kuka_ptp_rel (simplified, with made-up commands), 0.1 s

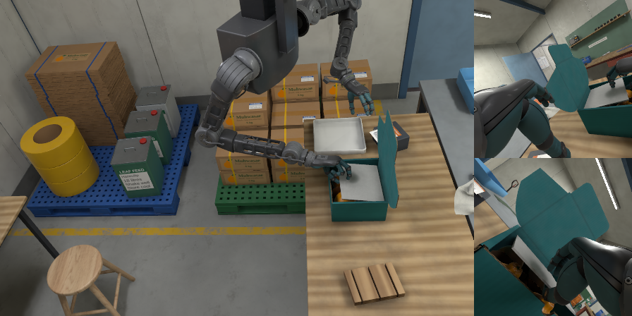R joints -32 11 -14 120 -11 -13 -5, 423 -148 980, 64 -4 -77, 70 45 56, 31, tips 15 22 124, 24 68 126, 7 68 125, -10 40 66. L joints 16 78 -72 142 -42 -41 104, 350 150 1071, 40 -33 -85, -82 29 -50, 88, tips 15 5 124, 23 -98 126, 6 -98 126, -10 -40 66. Torso joints 542. Base. Camera 903 -1165 2227, -51 50 -69, 79 60 -15

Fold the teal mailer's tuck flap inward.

R: PTP_REL {A1 -0.20, A2 0.56, A3 -0.08, A4 1.09, A5 0.10, A6 -2.01, A7 -0.22}
R: GRIP(30.3)
L: PTP_REL {A1 -0.04, A2 0.00, A3 -0.02, A4 0.02, A5 -0.05, A6 -0.03, A7 0.01}
